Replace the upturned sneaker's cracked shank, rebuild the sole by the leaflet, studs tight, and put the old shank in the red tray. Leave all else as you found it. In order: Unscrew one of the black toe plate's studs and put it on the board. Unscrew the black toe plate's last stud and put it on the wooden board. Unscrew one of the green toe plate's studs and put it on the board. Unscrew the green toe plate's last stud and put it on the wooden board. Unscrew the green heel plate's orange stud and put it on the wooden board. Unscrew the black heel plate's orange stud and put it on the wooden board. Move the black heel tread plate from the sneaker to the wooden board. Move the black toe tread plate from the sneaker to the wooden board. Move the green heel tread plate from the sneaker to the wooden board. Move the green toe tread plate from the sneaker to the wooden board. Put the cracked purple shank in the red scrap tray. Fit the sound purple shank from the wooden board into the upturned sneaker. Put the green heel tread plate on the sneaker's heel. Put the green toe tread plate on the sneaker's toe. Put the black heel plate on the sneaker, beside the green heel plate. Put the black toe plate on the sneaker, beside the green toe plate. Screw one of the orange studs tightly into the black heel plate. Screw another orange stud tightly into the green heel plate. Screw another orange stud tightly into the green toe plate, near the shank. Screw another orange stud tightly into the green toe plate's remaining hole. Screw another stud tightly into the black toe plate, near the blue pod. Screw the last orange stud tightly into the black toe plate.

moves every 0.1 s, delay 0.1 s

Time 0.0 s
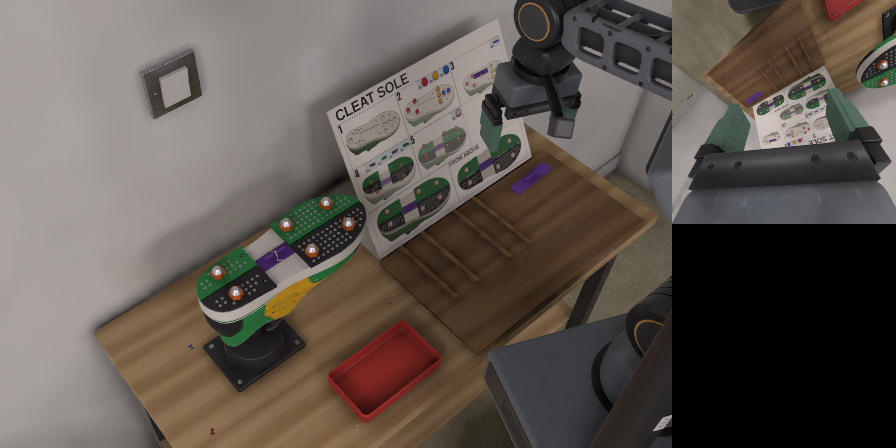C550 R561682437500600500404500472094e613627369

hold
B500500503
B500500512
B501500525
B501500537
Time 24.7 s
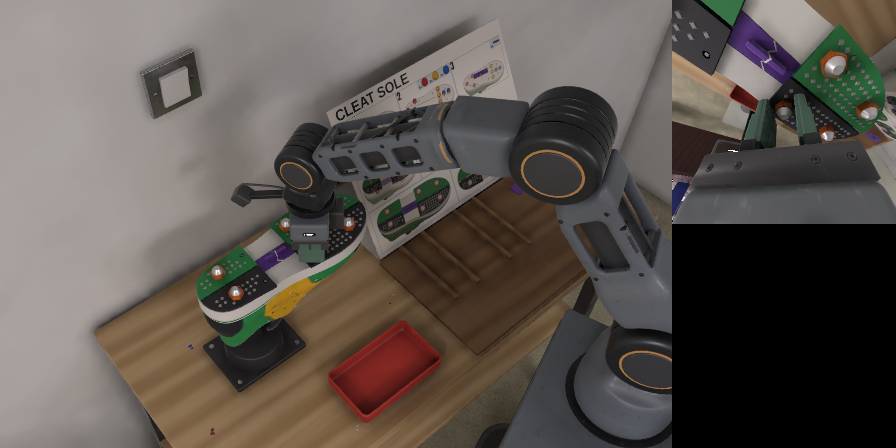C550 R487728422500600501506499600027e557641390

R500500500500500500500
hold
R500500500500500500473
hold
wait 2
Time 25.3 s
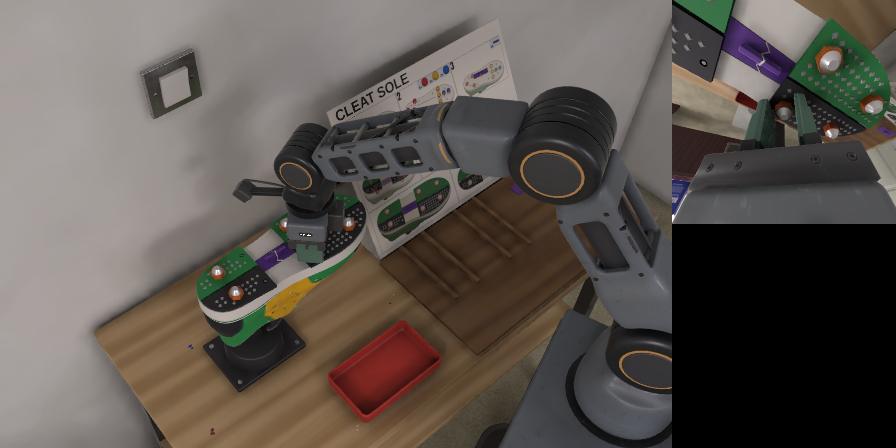C550 R487728422500600501510499599027e557641390

hold
hold
R500499500500487500500
R500499500500464500500
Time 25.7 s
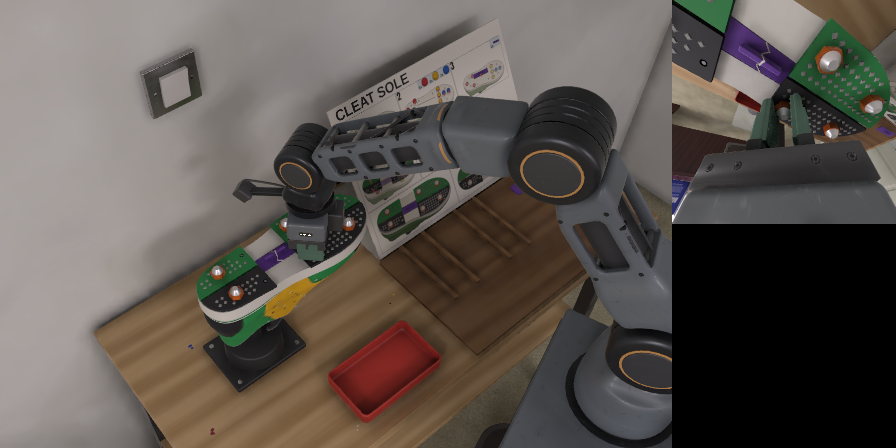C550 R487728422500600501510499599018e557641390

R500499500500448500500
R500499500500444500500
R500499500500444500500
R500499500500443500500
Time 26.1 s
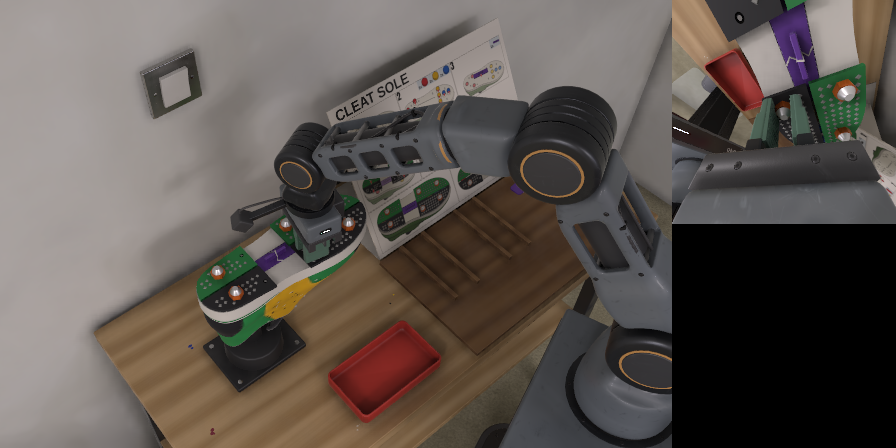C550 R487728422500600500444500583018e557641390

R500499500500443500500
R500499500500443500500
R500499500500444500500
R500499500500444500500
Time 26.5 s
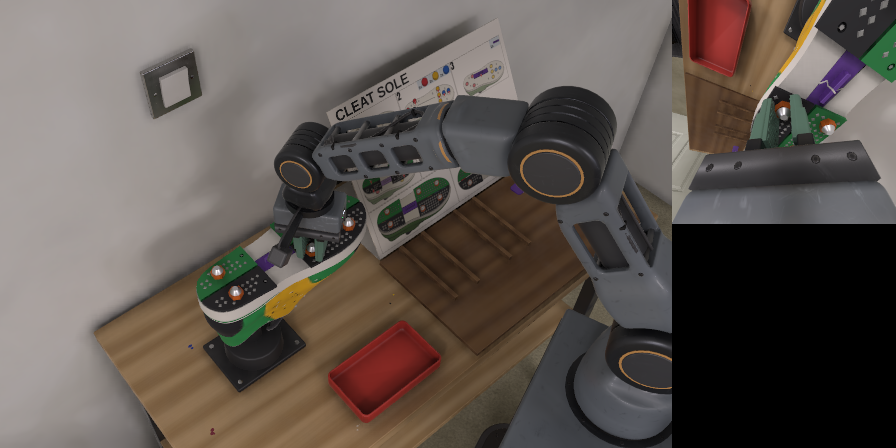C550 R487728422500600500401500510018e557641390

R500499500501443500500
R500499500501443500500
R500499500500443500500
R500499500500443500500
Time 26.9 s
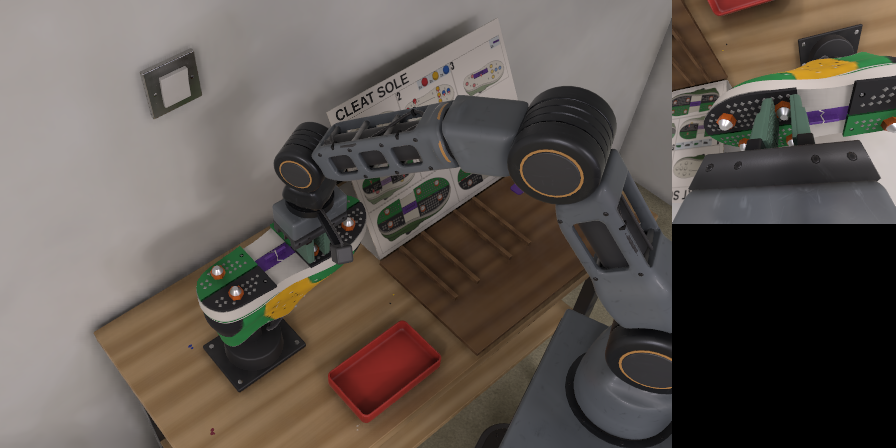C550 R487728422500600500428500431018e557641390

R500499500500444500500
R500499500500444500500
R500499500500443500500
R500499500500444500500
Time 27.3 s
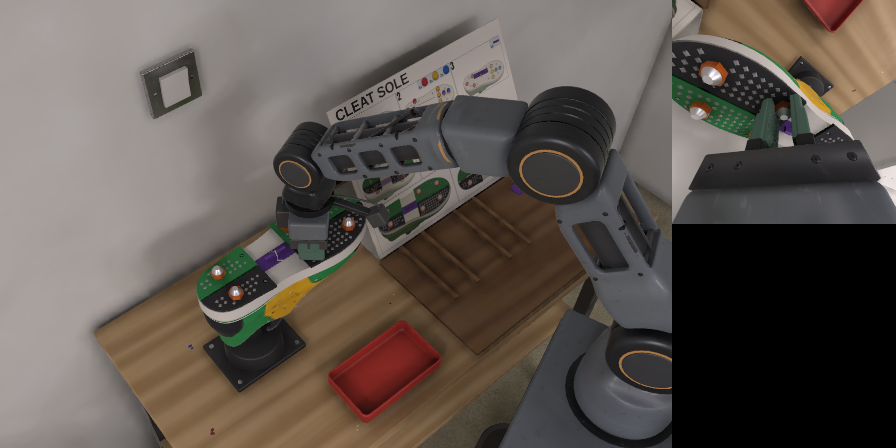C550 R487728422501600500507500400018e557642390

R500499500500443500500
R500499500500443500500
R500499500500443501500
R500499500500444501500
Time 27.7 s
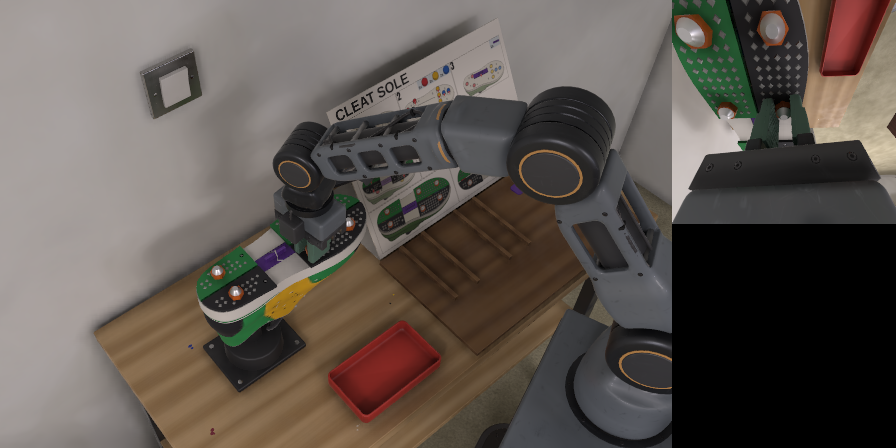C550 R487728422501600500581499441018e557642390

R500499500500444500500
R500499500501443500500
R500499500501456500510
R500499500500480500509
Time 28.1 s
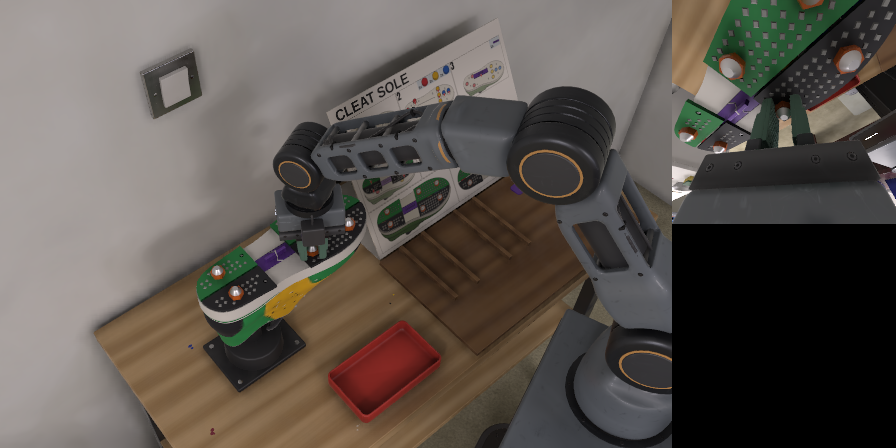C550 R487728422501600500597499524018e557641390

hold
hold
R500501500500513500500
R500501500500536500500
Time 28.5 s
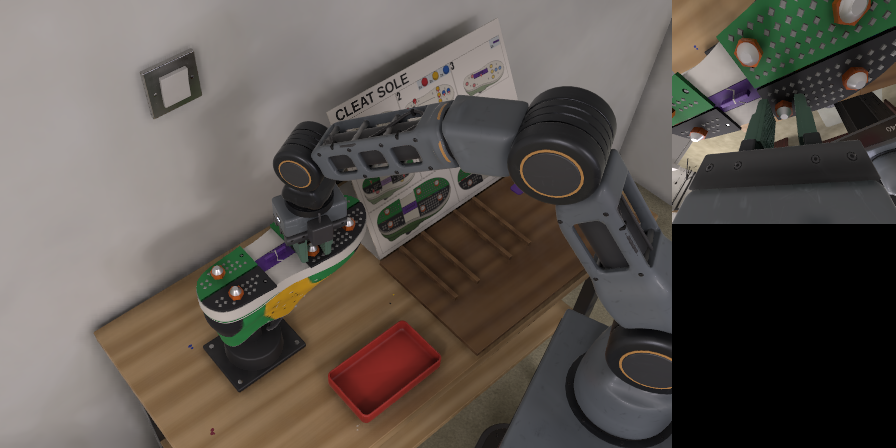C550 R487728422500600500591500541027e557641390

R500500500500552500500
R500500500500557500500
R500500500500557500500
R500500500500556500500
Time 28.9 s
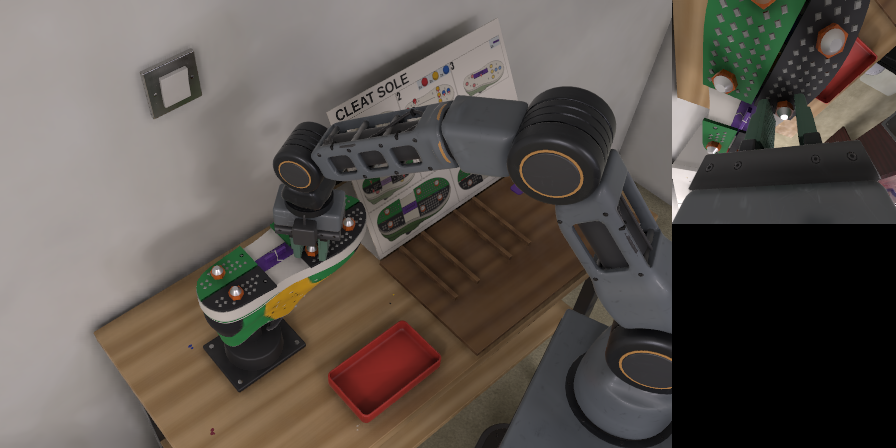C550 R487728422500600500596500473027e557641390

R500500500500556500500
R500500500500557500500
R500500500499557500500
R500500500499557500500
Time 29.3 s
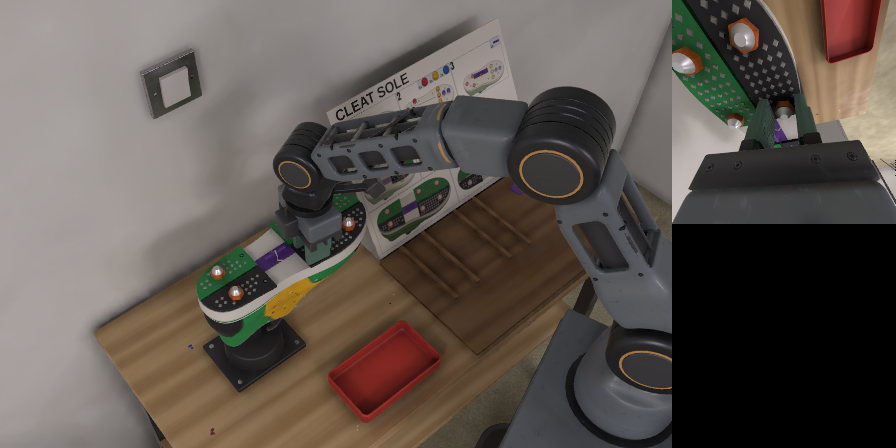C550 R487728422500600500542500409027e557642390

R500500500500556500500
R500500500500556500500
R500499500500557500500
R500499500500557500500
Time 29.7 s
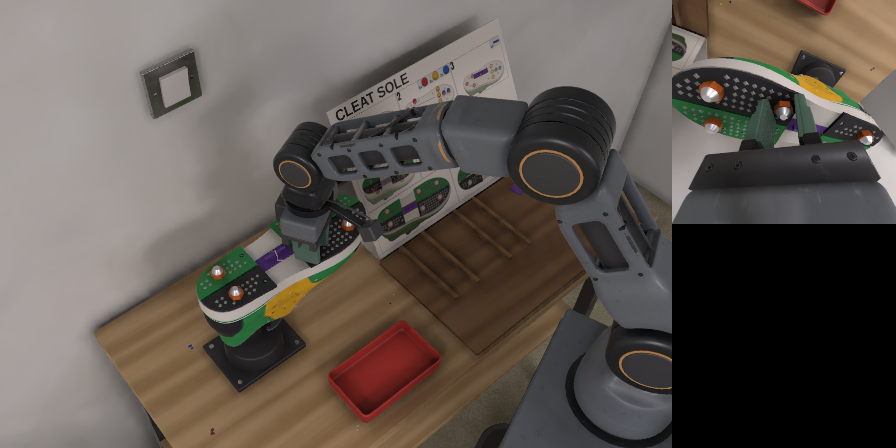C550 R487728422500600500457500410027e557641390

R500500500500556500500
R500500500500556500500
R500500500500557500500
R500500500500557501500
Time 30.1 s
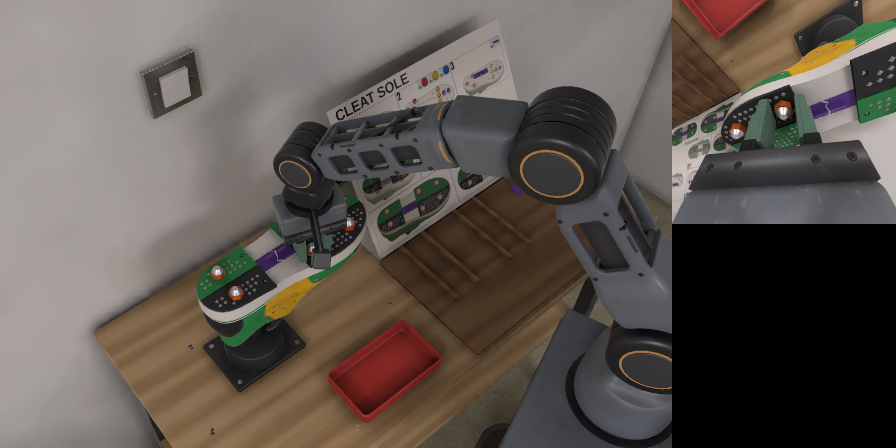C550 R487728422500600500403500475027e557641390

R500500500500557501500
R500500500499557500500
R500500500499556500500
R500500501500556500500
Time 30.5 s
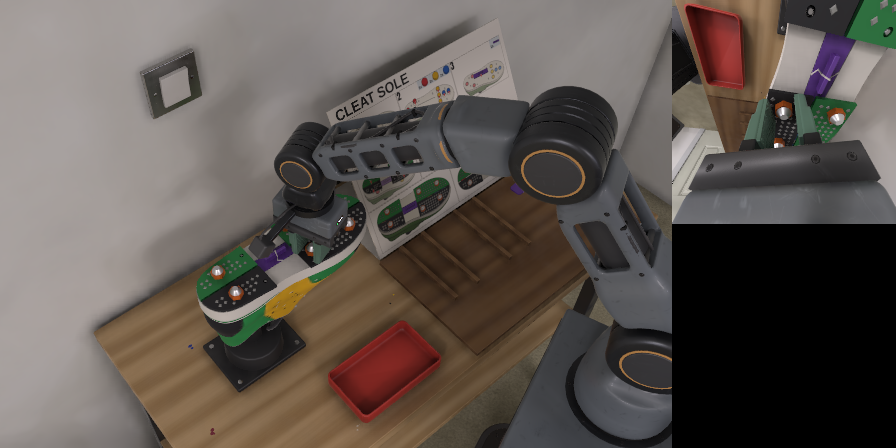C550 R487728422500600500419500558027e557641390

R501500500500556500500
R500500500500557500500
R500500500500544500473
R500500500500520500500
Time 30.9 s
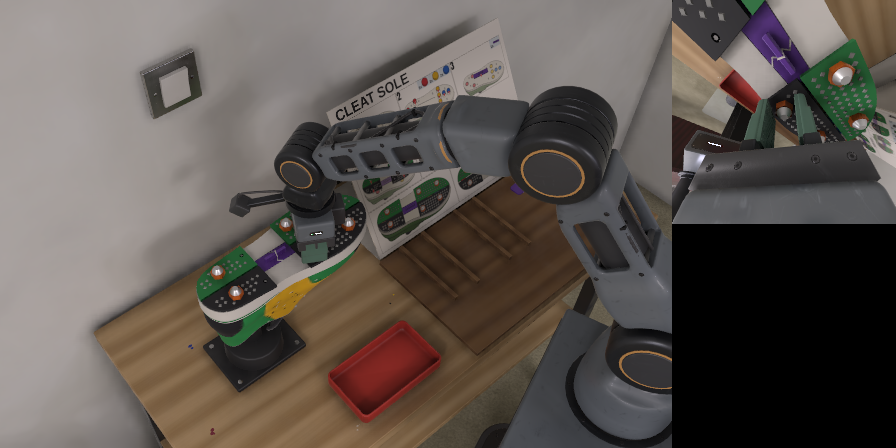C550 R487728422500600500492500600027e557641390

R500500500500505500500
hold
hold
hold
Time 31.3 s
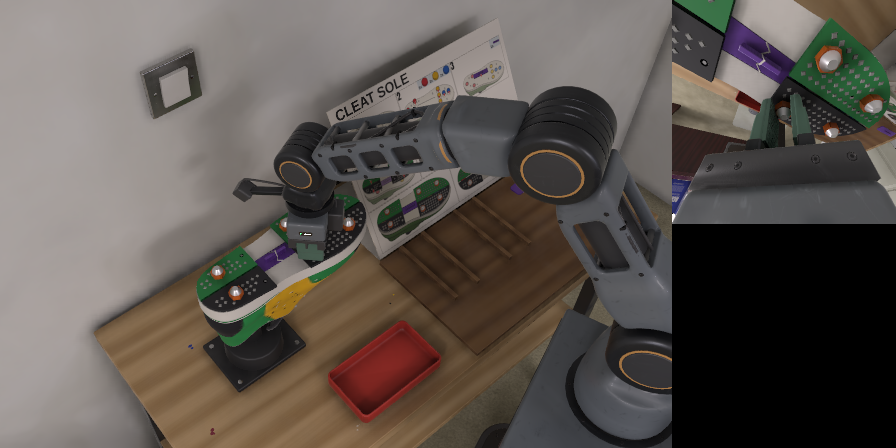C550 R487728422500600500510500599018e557641390

R500500500500487500500
R500500500500464500500
R500499500500448500500
R500499500500443500500
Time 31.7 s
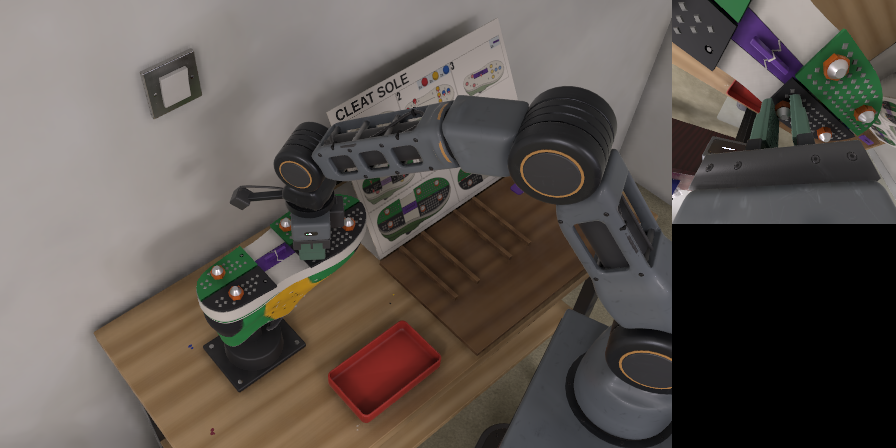C550 R487728422500600500485500599018e557641390

R500499500500443500500
R500499500501444500500
R500499500500444500500
R500499500500443500500
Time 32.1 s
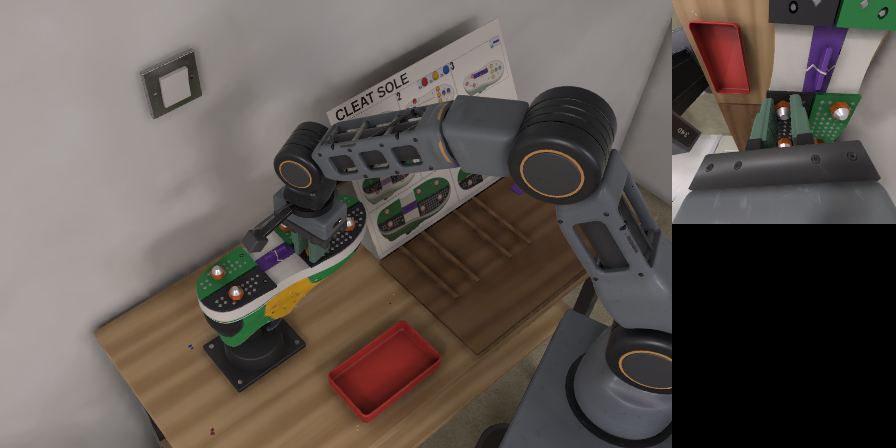C550 R487728422500600500415500552018e557641390

R500499500500443500500
R500499500500443500500
R500498500500443501500
R500498500500443501500
